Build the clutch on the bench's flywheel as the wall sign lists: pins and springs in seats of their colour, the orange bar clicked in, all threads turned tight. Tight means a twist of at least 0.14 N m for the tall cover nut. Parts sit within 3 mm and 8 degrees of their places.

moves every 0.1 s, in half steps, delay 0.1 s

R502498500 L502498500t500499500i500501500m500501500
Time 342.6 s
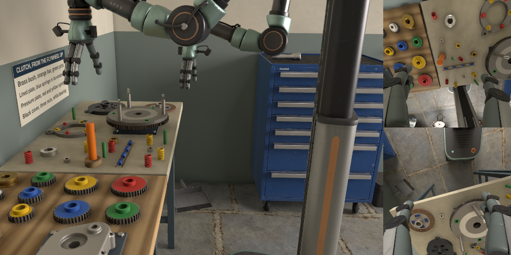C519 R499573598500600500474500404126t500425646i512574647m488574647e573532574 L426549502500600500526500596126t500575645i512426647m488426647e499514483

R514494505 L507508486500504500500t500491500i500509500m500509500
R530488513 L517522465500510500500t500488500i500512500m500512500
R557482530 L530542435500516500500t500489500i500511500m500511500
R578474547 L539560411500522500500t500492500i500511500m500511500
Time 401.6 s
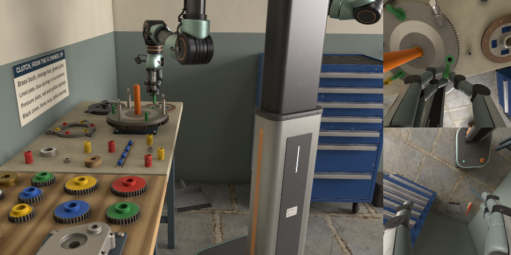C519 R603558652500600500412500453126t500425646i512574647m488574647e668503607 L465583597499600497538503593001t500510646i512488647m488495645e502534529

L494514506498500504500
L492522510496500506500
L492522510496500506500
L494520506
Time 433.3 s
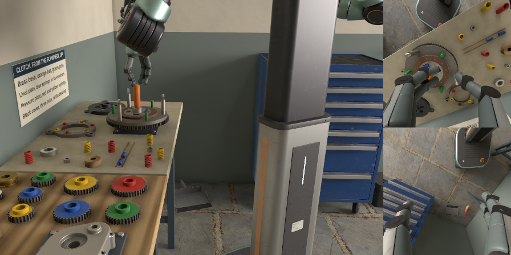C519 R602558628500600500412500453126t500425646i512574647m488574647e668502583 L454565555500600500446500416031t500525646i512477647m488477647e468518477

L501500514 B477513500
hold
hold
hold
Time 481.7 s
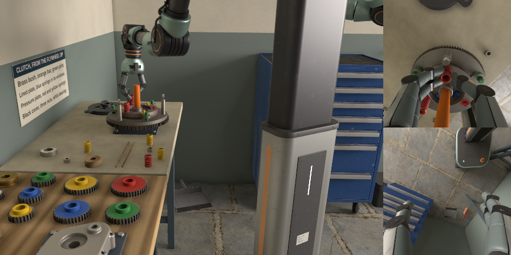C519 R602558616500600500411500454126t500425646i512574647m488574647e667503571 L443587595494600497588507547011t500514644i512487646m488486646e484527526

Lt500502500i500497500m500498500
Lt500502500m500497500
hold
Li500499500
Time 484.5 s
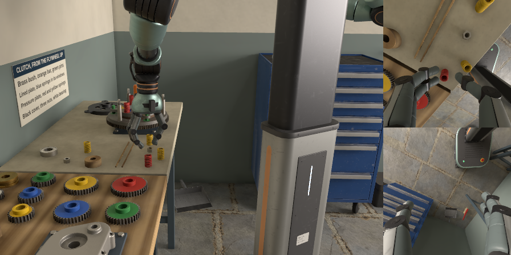C519 R602558616500600500411500454126t500425646i512574647m488574647e667503571 L468598497497600498588504547029t500524645i512477646m488477646e481497433

L505506480
hold
hold
hold
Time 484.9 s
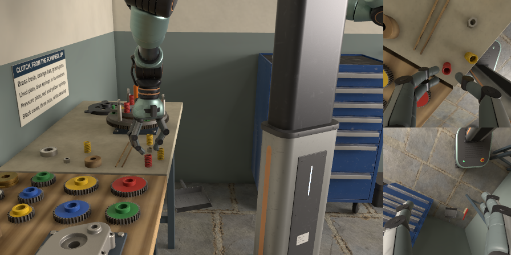C519 R602558616500600500411500454126t500425646i512574647m488574647e667503571 L469600492497600498588504547029t500524645i512477646m488477646e482493431

hold
hold
L500500502
hold
hold
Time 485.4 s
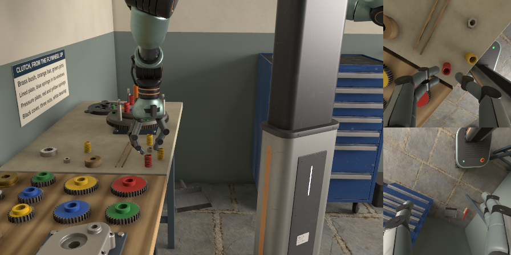C519 R602558616500600500411500454126t500425646i512574647m488574647e667503571 L469600493497600498588504547029t500524645i512477646m488477646e482494431

hold
L498502500500492500500
L498504500502484500500
L498508500502478500500
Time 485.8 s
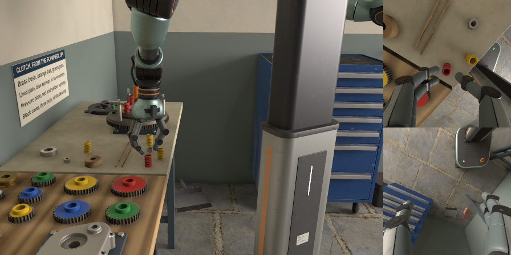C519 R602558616500600500411500454126t500425646i512574647m488574647e667503571 L469600493497600498586504550029t500524645i512477646m488477646e482494431

L500512498500474500500
L500522498500482500500
L500528498
L500522500
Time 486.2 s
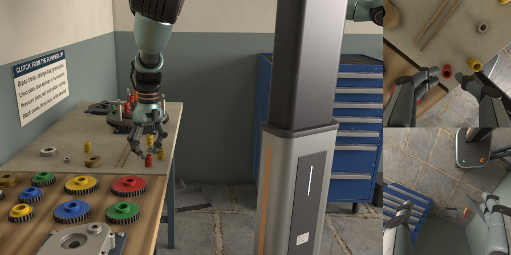C519 R602558616500600500411500454126t500425646i512574647m488574647e667503571 L469604493497600498579503562029t500524645i512477646m488477646e484496432

L500512500t500497500i500503500m500504500
Lt500491500i500509500
Lt500496500i500504500m500505500
Lt500496500i500504500m500505500
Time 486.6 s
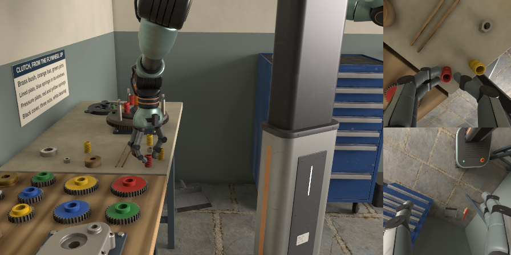C519 R602558616500600500411500454126t500425646i512574647m488574647e667503571 L469606493497600498579504562020t500519645i512482646m488480646e487499434

Lt500497500i500503500m500505500
Lt500496499m500503499
Lt500482492i500513495m500513495
Lt500474486i500520491m500520491
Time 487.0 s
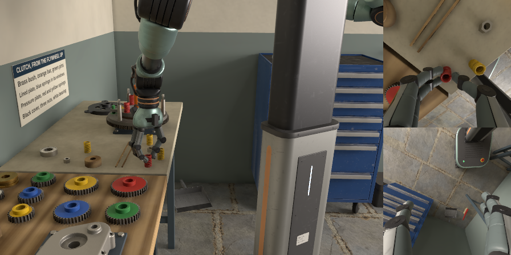C519 R602558616500600500411500454126t500425646i512574647m488574647e667503571 L469606493497600498579504562014t500516645i512485646m488485646e487499433

L500498500t500478488i500518492m500518492
L500492500t500480490
L500482504t500481491i500517493m500517493
L499472522500496500500t500482492
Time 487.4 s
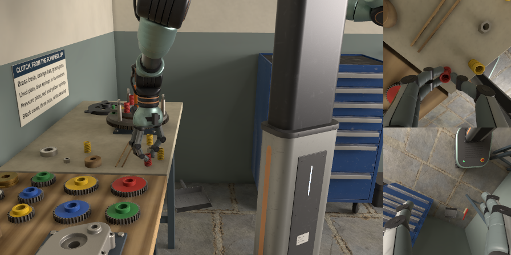C519 R602558616500600500411500454126t500425646i512574647m488574647e667503571 L469605493497600498579504562010t500513643i512486646m488485646e487499433

L498466548500494500500i500516493
L495464586500490500500t500482492i500515494m500516494
L496466614500486500500t500483492m500515494
L497464634500482500500t500482492
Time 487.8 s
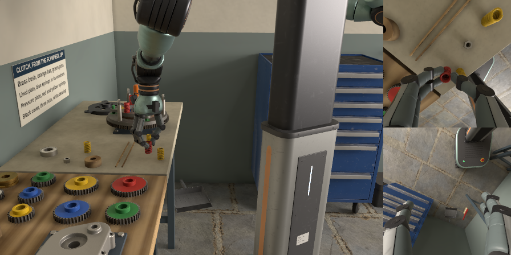C519 R602558616500600500411500454126t500425646i512574647m488574647e667503571 L468599506497600498575503566010t500514644i512486645m488486646e486502436

L497462638500482500500t500483492i500514494
L499464636500484500500
L501464634500484500500t500484493i500513495m500514495
L505462628500484500500m500513495
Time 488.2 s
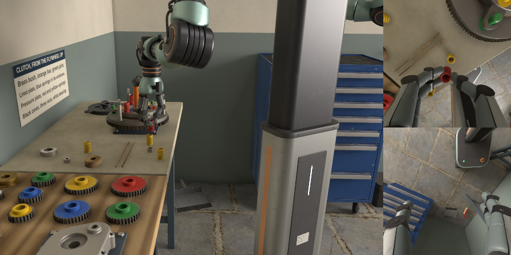C519 R602558616500600500411500454126t500425646i512574647m488574647e667503571 L468591534497600498566503575010t500514644i512486646m488486646e498523459

L503458628500484500500t500485493
L495460630500484500500
L485466625500484500500
L484478599500488500500t500486494i500512496m500512495
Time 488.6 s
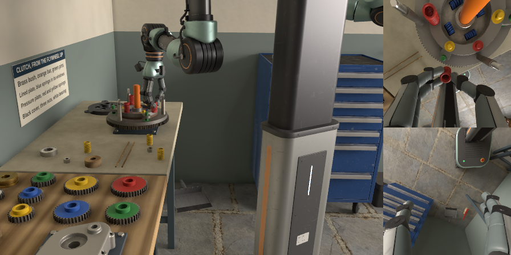C519 R602558616500600500411500454126t500425646i512574647m488574647e667503571 L467583562498600497557504582011t500514644i512486646m488486646e506533490

L487486571502492500500
L493492534502496500500
hold
hold
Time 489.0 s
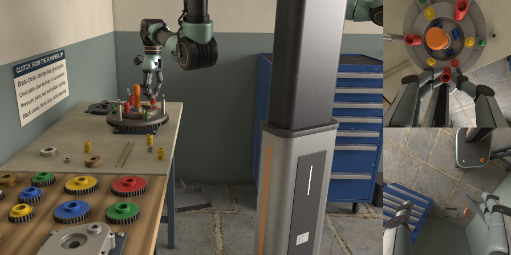C519 R602558617500600500411500454126t500425646i512574647m488574647e667503571 L465581575498600497553504585011t500514644i512486646m488486646e504533507

Lt500488495i500511496m500511496
hold
Li500510496m500510496
L498500498t500488495
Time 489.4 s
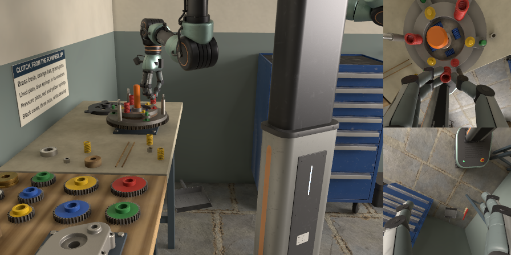C519 R602558616500600500411500454126t500425646i512574647m488574647e667503571 L465581575498600497553503585011t500514644i512486646m488486646e504533507

L498500496
hold
hold
Lt500489495
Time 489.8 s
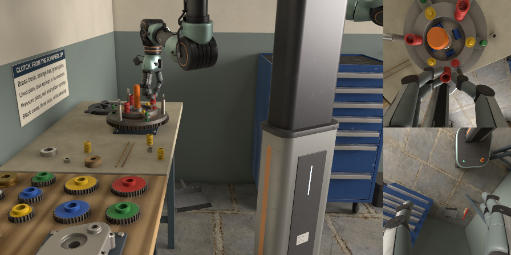C519 R602558616500600500411500454126t500425646i512574647m488574647e667503571 L465581574498600497553503585011t500514644i512486646m488486646e503533507

hold
L500500506
L503502520500500502500
L503506528500500504500
L503508526
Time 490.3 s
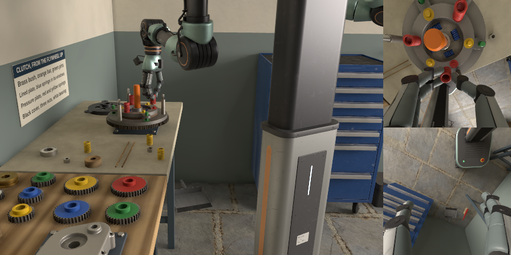C519 R602558616500600500411500454126t500425646i512574647m488574647e667503571 L465581576497600497553504585011t500514644i512486646m488486646e504533508

L503512516500500502500
L500514506
L500516498
L500516496
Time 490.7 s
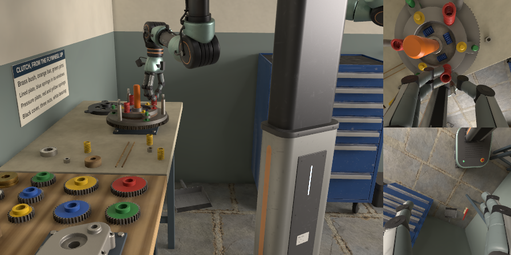C519 R602558617500600500411500454126t500425646i512574647m488574647e667503571 L466584581496600497553505585011t500514644i512486646m488486646e505533512

L500512496
hold
hold
hold
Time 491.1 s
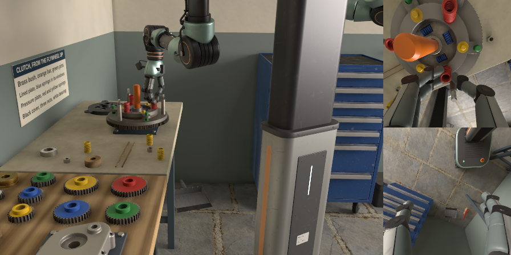C519 R602558616500600500411500454126t500425646i512574647m488574647e667503571 L466586580496600497553505585011t500514644i512486646m488486646e505533512

hold
hold
L500498496
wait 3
Lt500494498i500505498m500505498
Lt500499500i500501500m500501500
Lt500501500i500498500m500498500
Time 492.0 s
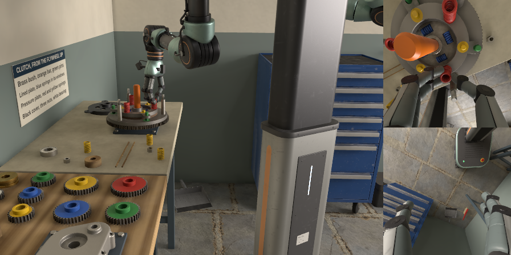C519 R602558616500600500411500454126t500425646i512574647m488574647e667503571 L466586580496600497553505585011t500515645i512486646m488486646e505533512

Lt500502500i500497500m500497500
Lt500503500i500497500m500497500
hold
Li500498500
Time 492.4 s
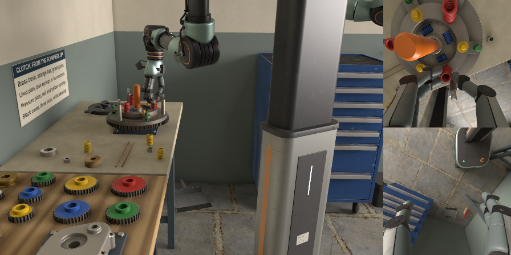C519 R602558616500600500411500454126t500425646i512574647m488574647e667503571 L466586580496600497553505585017t500517645i512483646m488483646e505533512

Lt500502500i500498500m500499500
L500488498i500498500m500499500
L500466498t500502500m500499500
L494458490t500504500i500496500m500496500
L483466477
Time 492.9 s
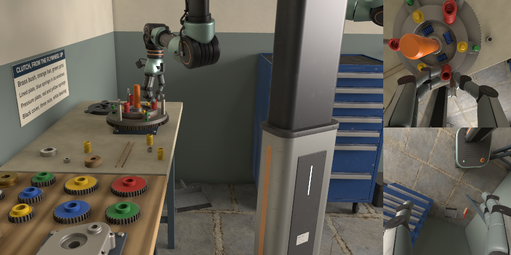C519 R602558616500600500411500454126t500425646i512574647m488574647e667503571 L466583580496600497553505585022t500520645i512481646m488481646e505533512

L464486451
L439506422
L424522403500500498500
L418532395
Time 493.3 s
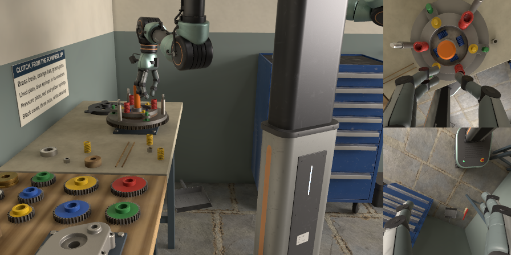C519 R602558617500600500411500454126t500425646i512574647m488574647e667503571 L459580572496600497553505585029t500524645i512477646m488478646e497534503

L418538393
L422538395500500498500
L422538397
L420538395
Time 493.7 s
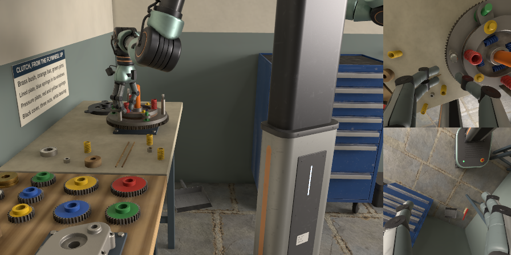C519 R602558616500600500411500454126t500425646i512574647m488574647e667503571 L442588550497600497553504585029t500524645i512477646m488477646e476527479

L420536397
L422536397500500498500
L433532412
L449524432
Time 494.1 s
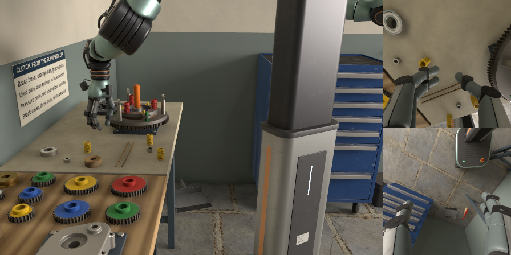C519 R602558616500600500411500454126t500425646i512574647m488574647e667503571 L425596529498600497553504585029t500524645i512477646m488477646e460513463

L470514459
L487504480
hold
hold
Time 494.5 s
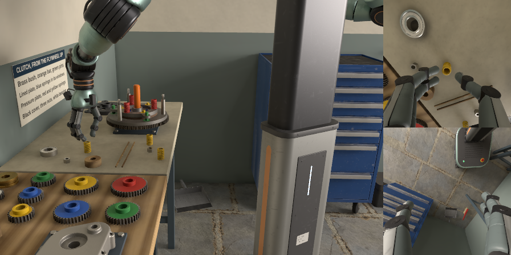C519 R602558616500600500411500454126t500425646i512574647m488574647e667503571 L418600519498600497553503585029t500524645i512477646m488477646e456507459

hold
L502500498
hold
L500508500
L500516502
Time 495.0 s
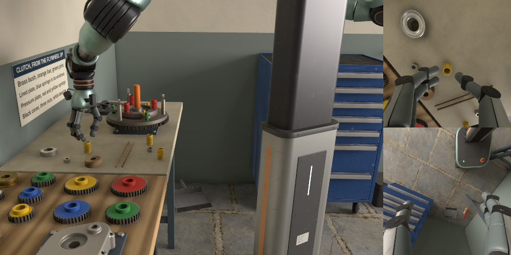C519 R602558616500600500411500454126t500425646i512574647m488574647e667503571 L418600519498600497553504585029t500524645i512477646m488477646e456507459

L500526502
L502530498
L502522498
L502510498t500497500i500504500m500504500
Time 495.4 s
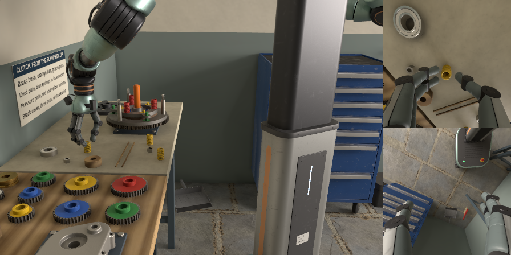C519 R602558616500600500411500454126t500425646i512574647m488574647e667503571 L417605519498600497553504585029t500524645i512477646m488477646e459511462

L500502498t500496500i500505500m500505500
Lt500496500
Lt500496500i500505500m500505500
Lt500496500i500505500m500505500
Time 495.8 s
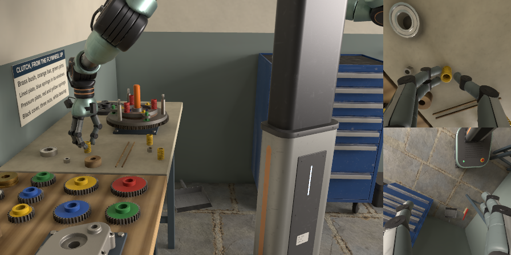C519 R602558616500600500411500454126t500425646i512574647m488574647e667503571 L417606519498600497553504585022t500520645i512481646m488481646e460512462

Lt500498500i500501500m500501500
Lt500489496i500508497m500508497
Lt500475488i500519492m500519492
Lt500468481i500526487m500526487
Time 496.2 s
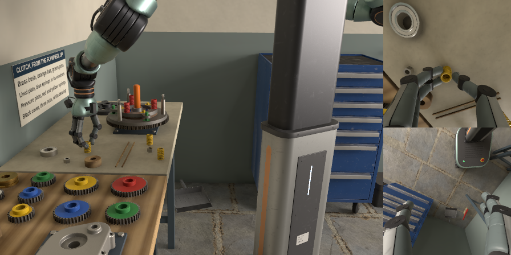C519 R602558616500600500411500454126t500425646i512574647m488574647e667503571 L417606519498600497553504585014t500516645i512485646m488485646e460512462

L502492500t500473484i500524489m500523489
L502482502t500475486i500522490m500522490
L503472516t500477488i500521491m500521491
L503466536500502500500t500478489i500520491m500520491
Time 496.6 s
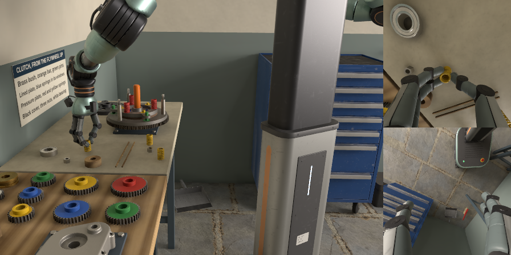C519 R602558616500600500411500454126t500425646i512574647m488574647e667503571 L418605519498600497553504585010t500513644i512486646m488487646e459512462

L507464572500506500500t500479490i500519492m500519492
L510462602500510500500t500480490m500518492
L516458617500510500500t500481491i500518493m500517493
L524452617500510500500i500517493
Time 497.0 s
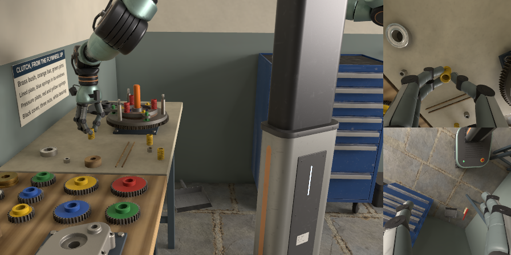C519 R602558616500600500411500454126t500425646i512574647m488574647e667503571 L419598532498600497556504583010t500514644i512486646m488487646e460516470

L534450615500510500500t500482491i500516493m500516493
L540452611500510500500t500483492m500515494
L546454608500510500500i500515493
L546456602500510500500t500484493i500515494
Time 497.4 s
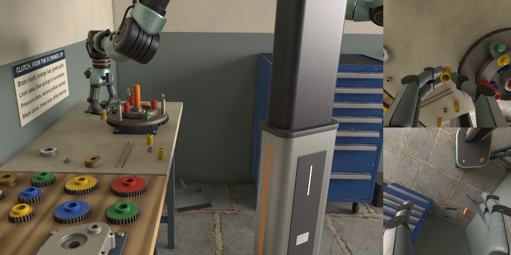C519 R602558616500600500411500454126t500425646i512574647m488574647e667503571 L425588557498600497562504578010t500514644i512486646m488487646e465525490

L539464581500508500500m500514494
L528476553500506500500i500514494
L515488523
Lt500485493m500513495
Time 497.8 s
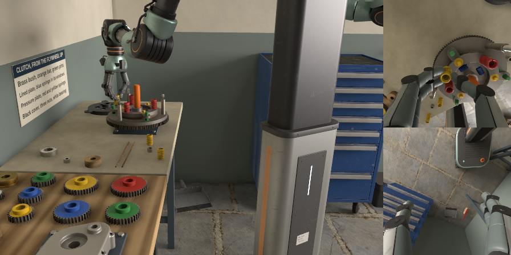C519 R602558617500600500411500454126t500425646i512574647m488574647e667503571 L433581574498600497566504575011t500514644i512486646m488487646e473528507

Li500513495
hold
L500500502m500512495
L503504514500500502500
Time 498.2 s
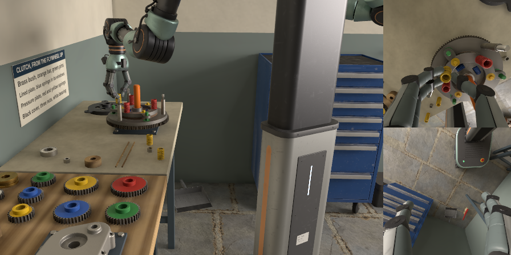C519 R602558616500600500411500454126t500425646i512574647m488574647e667503571 L433581575498600497567504574011t500514644i512486646m488487646e473528508

L505506526
L507508528498500502500
L505510522
L502514510
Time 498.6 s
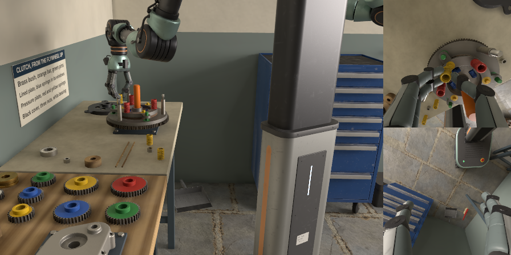C519 R602558616500600500411500454126t500425646i512574647m488574647e667503571 L434582580497600496567505574011t500514644i512486646m488487646e475528513

L500516500
L500516496
L500514498
L500508498
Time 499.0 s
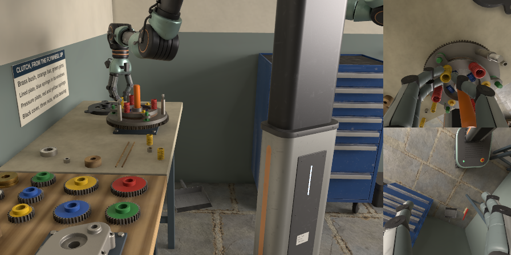C519 R602558616500600500411500454126t500425646i512574647m488574647e667503571 L434586581497600496567505574011t500514644i512486646m488487646e476528515

hold
hold
hold
Lt500489495i500510496m500509496
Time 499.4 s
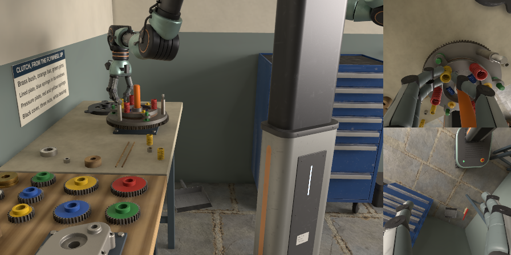C519 R602558616500600500411500454126t500425646i512574647m488574647e667503571 L434587581496600496567505574011t500514644i512486646m488487646e476528515

Lt500496499i500503499m500503499
Lt500501500i500499500m500499500
Lt500502500i500498500m500498500
Lt500503500i500497500m500497500
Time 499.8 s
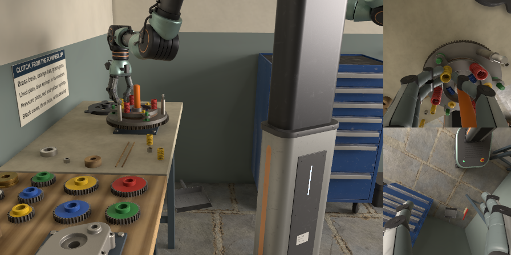C519 R602558616500600500411500454126t500425646i512574647m488574647e667503571 L434587581496600496567505574014t500516645i512485646m488485646e476528515

Lm500497500
Li500498500
Lt500501500i500498500m500498500
L500496498t500502500i500498500m500498500
L502478498
L502458494t500505500i500496500m500496500
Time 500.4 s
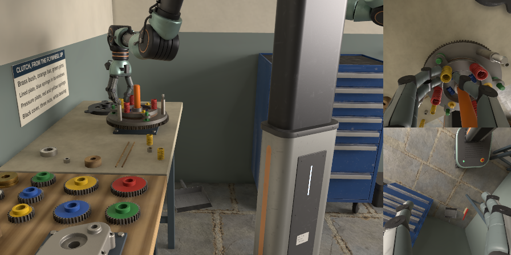C519 R602558616500600500411500454126t500425646i512574647m488574647e667503571 L434587581497600496567505574021t500519645i512481646m488481646e476528515

L501450478500502500500
L504454452500504500500
L513466417500506500500
L526478391500510500500
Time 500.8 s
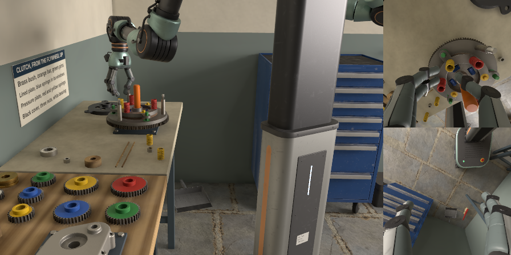C519 R602558617500600500411500454126t500425646i512574647m488574647e667503571 L435578577496600496568506573029t500524645i512478646m488478646e475529510

L546498380500512498500
L560516386500514498500
L568534393500516498500
L572542397500516498500
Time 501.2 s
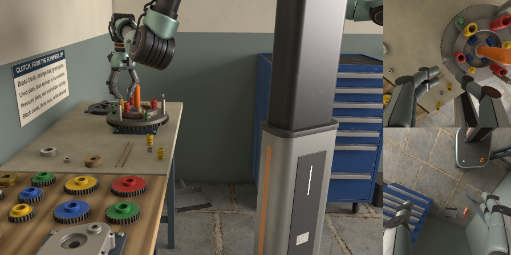C519 R602558616500600500411500454126t500425646i512574647m488574647e667503571 L443577554496600497573505568029t500524645i512477646m488478646e475528483

L574548397500516498500
L574548397500516500500
L570546399500514500500
L570548397500514498500
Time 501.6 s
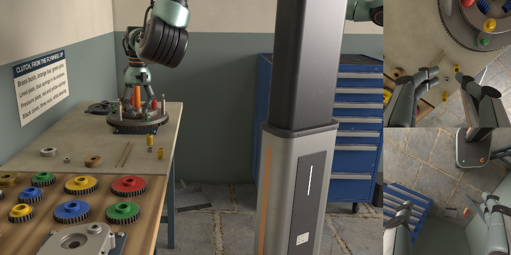C519 R602558616500600500411500454126t500425646i512574647m488574647e667503571 L458586533496600497581505559029t500524645i512477646m488478646e485522459

L566548401502514498500
L563546404502514498500
L551536420500512500500
L534524445500508500500
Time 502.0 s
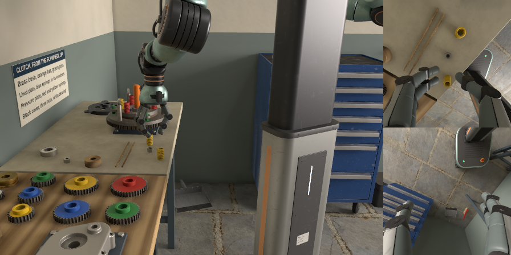C519 R602558616500600500411500454126t500425646i512574647m488574647e667503571 L472596513497600498587504550029t500524645i512477646m488478646e496511442

L517510473
hold
L498500500
L498500500
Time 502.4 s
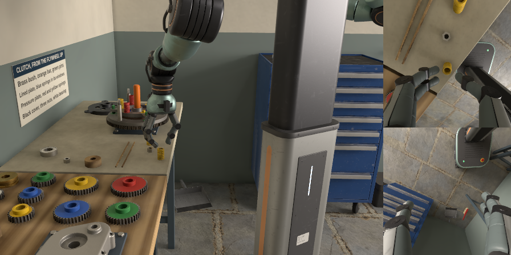C519 R602558616500600500411500454126t500425646i512574647m488574647e667503571 L477599505497600499588504547029t500524645i512477646m488478646e501507438

L500502500
L500508502
L500516504
L498524502
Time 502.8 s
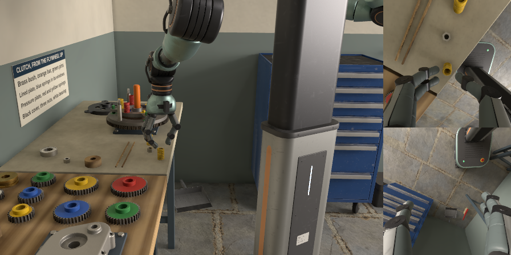C519 R602558616500600500411500454126t500425646i512574647m488574647e667503571 L477600505497600498588504547029t500524645i512477646m488478646e501507438

L500530500
L498524500
L500512500t500497500i500504500m500503500
L500504498t500491500m500504500
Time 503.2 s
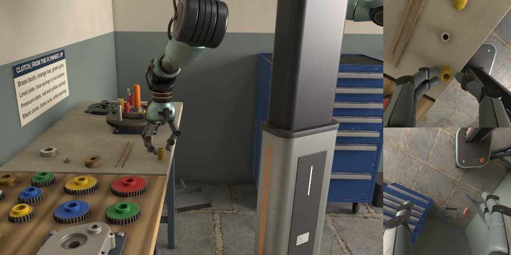C519 R602558616500600500411500454126t500425646i512574647m488574647e667503571 L477606506497600499588504547029t500524645i512477646m488478646e504510441

Lt500496500i500504500
Lt500496500i500505500m500504500
Lt500497500m500504500
Li500504500m500504500
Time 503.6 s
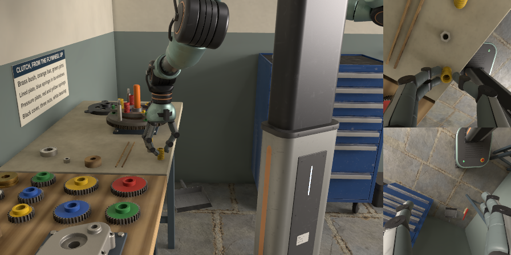C519 R602558616500600500411500454126t500425646i512574647m488574647e667503571 L477606506497600498588504547019t500518645i512482646m488482646e504510441

Lt500496499i500503499m500503499
Lt500486494i500511496m500511496
Lt500481491i500514494m500514494
L500492500t500481491i500515494m500515494
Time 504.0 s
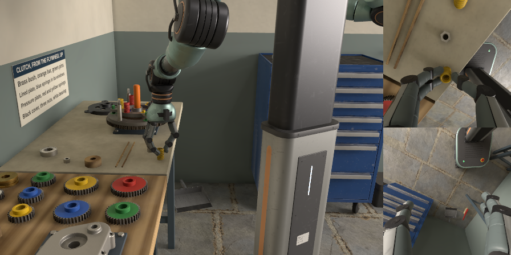C519 R602558616500600500411500454126t500425646i512574647m488574647e667503571 L477606506497600499588504547012t500515645i512486646m488484646e504510441

L498482502t500483492i500513494
L495472514498502500500t500484493i500513495m500514495
L489466532t500485493i500512495m500513495
L478460565500506500500
